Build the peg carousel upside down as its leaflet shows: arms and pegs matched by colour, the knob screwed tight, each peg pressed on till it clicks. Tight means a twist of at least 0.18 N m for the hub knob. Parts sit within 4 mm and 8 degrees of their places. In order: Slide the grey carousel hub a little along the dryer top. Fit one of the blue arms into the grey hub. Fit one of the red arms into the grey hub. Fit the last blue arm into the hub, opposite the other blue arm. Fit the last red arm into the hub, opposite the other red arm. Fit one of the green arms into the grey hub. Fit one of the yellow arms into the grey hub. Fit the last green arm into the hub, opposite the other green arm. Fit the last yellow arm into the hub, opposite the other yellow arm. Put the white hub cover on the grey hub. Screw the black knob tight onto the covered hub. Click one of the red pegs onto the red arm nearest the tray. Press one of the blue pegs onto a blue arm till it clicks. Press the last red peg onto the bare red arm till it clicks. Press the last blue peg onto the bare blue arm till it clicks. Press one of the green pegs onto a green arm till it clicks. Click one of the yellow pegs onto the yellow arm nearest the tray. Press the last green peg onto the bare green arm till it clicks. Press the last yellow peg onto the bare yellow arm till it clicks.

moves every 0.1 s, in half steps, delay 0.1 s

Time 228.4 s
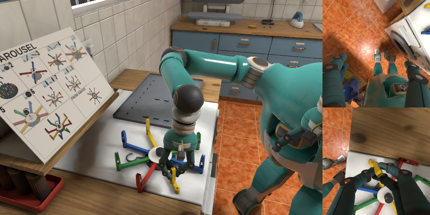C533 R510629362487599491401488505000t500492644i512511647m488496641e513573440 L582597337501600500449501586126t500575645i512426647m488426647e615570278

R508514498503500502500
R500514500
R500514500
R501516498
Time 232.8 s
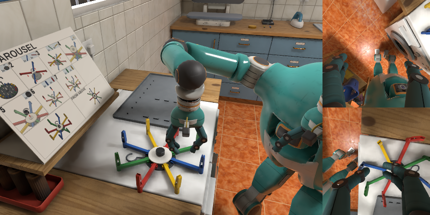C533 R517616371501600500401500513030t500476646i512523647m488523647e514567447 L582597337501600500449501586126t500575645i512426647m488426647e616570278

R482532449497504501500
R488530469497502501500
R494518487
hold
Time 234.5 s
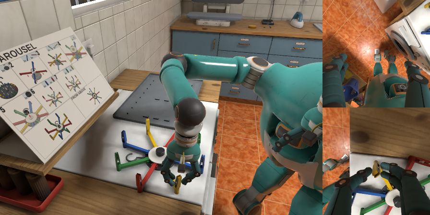C533 R512635361492600497401493514019t500482645i512518646m488518646e513576437 L582597337501600500449501586126t500575645i512426647m488426647e616570278

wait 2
Rt500504500i500495500m500496500
hold
Rt500504500i500495500m500495500
Rt500504500i500495500m500495500
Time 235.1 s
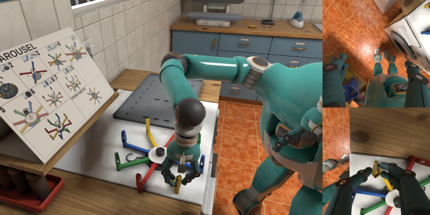C533 R512635361492600497401493514015t500484645i512515647m488516646e513576437 L582597337501600500449501586126t500575645i512426647m488426647e616570278

Rt500504500i500495500m500495500
Rt500504500i500495500m500495500
Rt500499500i500500499m500495500
Ri500500499m500495500
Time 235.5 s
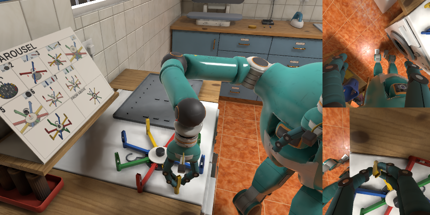C533 R512635361492600497401493514007t500487646i512511647m488510647e513576437 L582597337501600500449501586126t500575645i512426647m488426647e616570278

Rm500495500
Rt500506498i500495499m500497499
Rt500516493i500487495m500492495
Rt500522489i500482492m500487492
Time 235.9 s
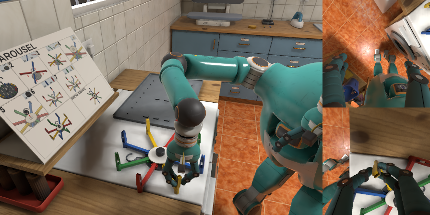C533 R512635361492600497401493514005t500486645i512511646m488505647e513576437 L582597337501600500449501586126t500575645i512426647m488426647e616570278

Ri500482492
Ri500480491m500493497
Rt500516492i500479490m500495498
R499502497504500498500
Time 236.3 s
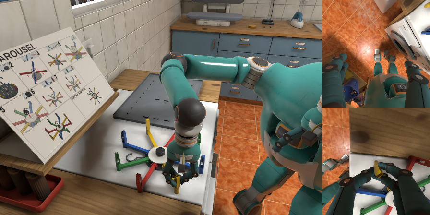C533 R512635361492600497401493514000t500492643i512512647m488497641e513576437 L582597337501600500449501586126t500575645i512426647m488426647e616570278

R496506495511498490500i500478490
R496506495512498489500
R498508499507500493500t500518491i500477489m500494497
R500510500t500519490i500476488m500493496
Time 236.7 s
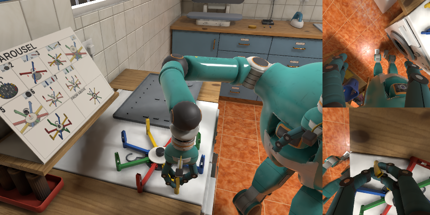C533 R512635360497600502401497513000t500492644i512512647m488497642e513577433 L582597337501600500449501586126t500575645i512426647m488426647e616570278

hold
hold
R499510502
hold
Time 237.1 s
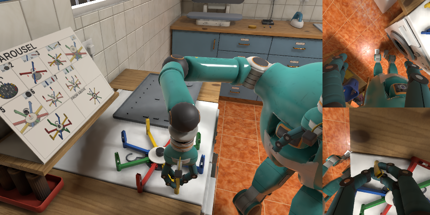C533 R512636360499600503401498513000t500492643i512511647m488496641e514577432 L582597337501600500449501586126t500575645i512426647m488426647e616570278

hold
R499510502496508502500e498498511
R501510503491516504500e496498521
R501512506490518505500e496498526
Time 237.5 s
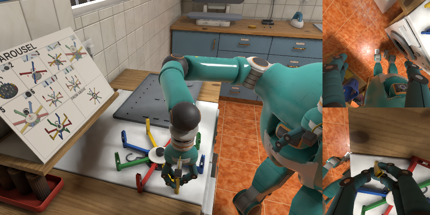C533 R512636360497600500401497517000t500492643i512511647m488496641e513577433 L582597337501600500449501586126t500575645i512426647m488426647e616570278

R501512506490518505500
R501512506490518505500
R501512506490518505500
hold
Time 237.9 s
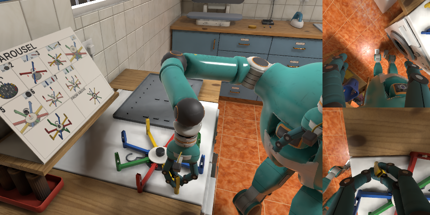C533 R512636361492599492405495530000t500492643i512512647m488496641e513576438 L582597337501600500449500586126t500575645i512426647m488426647e616570278

Rt500518491i500475487
hold
hold
hold
R501510503497504501500
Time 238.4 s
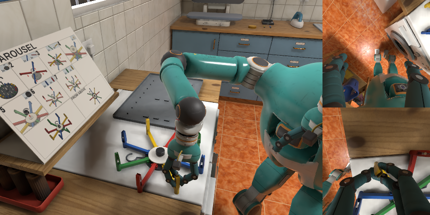C533 R512636361491599491406495533000t500492643i512511647m488496641e512576440 L582597337501600500449501586126t500575645i512426647m488426647e616570278

R501510503494508501500
R500510504494510501500
R500510504496510502500
R501506503497506501500
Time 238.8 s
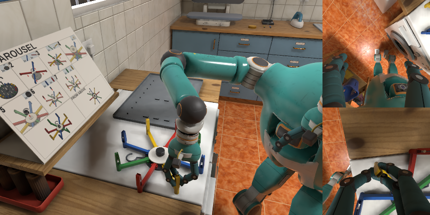C533 R512636361489599488407495537000t500492644i512511647m488496641e512576442 L582597337501600500449501586126t500575645i512426647m488426647e616570278

R501504503
R503502502
R503500502
hold
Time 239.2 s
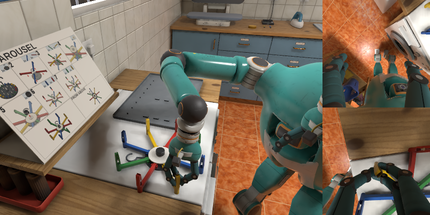C533 R513636361489598487408495539000t500492644i512511647m488496641e512576443 L582597337501600500449501586126t500575645i512426647m488426647e616570278

hold
R502502501
Rt500517491i500474486
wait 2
Rt500509496i500486494m500497498
Rt500501500i500499500m500500501
Rt500499500i500501500m500502500
Rt500497500i500502500m500503500
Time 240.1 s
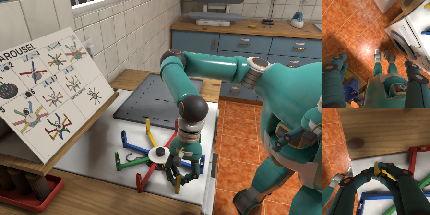C533 R513636361489598487408495539000t500491644i512513647m488497642e512576443 L582597337501600500449501586126t500575645i512426647m488426647e616570278

Rt500496500i500503500m500504500
Rt500491500i500507499m500514502
Rt500491501i500509499m500517504
Rt500493501i500507499m500517504
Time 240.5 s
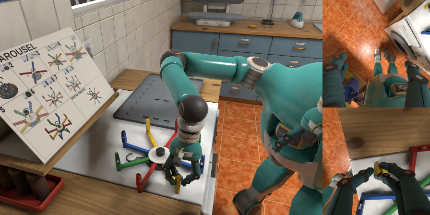C533 R513636362489599487408495540009t500485644i512518647m488504642e512576443 L582597337501600500449501586126t500575645i512426647m488426647e616570278

Rt500496501i500502500m500512503
Ri500499500
Rm500504501
Rt500499500
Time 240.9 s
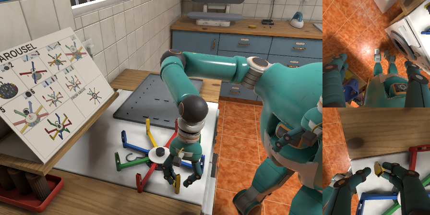C533 R513636362489599487408495540023t500479645i512521646m488519646e512576443 L582597337501600500449501586126t500575645i512426647m488426647e616570278

hold
R500498500
R500494500
R500488500
R500476500
R499462502
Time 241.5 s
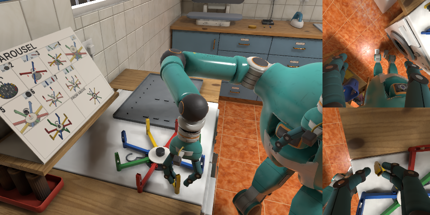C533 R513635361489598487408495540024t500479645i512521646m488520646e512575443 L582597337501600500449501586126t500575645i512426647m488426647e616570278

R499446509
R500430519
R499442544503500499500
R496478575504502498500
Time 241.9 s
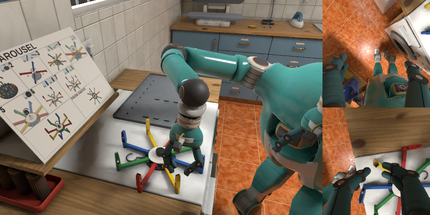C533 R513623363489598486408495540024t500479645i512521646m488520646e513570445 L582597337501600500449501586126t500575645i512426647m488426647e616570278

R495510596506502494500
R494526600509502494500e508502585
R495530598509502494500
R495530598509502494500
